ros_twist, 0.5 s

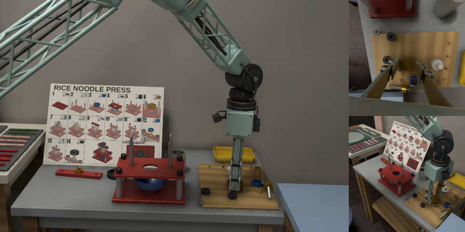R 920 127 801, 0 0 -100, 57 82 0, 56. Camera 194 -965 1406, 40 87 -30, 91 -41 3

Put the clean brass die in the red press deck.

twist: {linear: {x: -0.010, y: 0.003, z: 0.117}, angular: {x: 0.00, y: 0.00, z: 0.00}}
gripper: {position: 0.046}
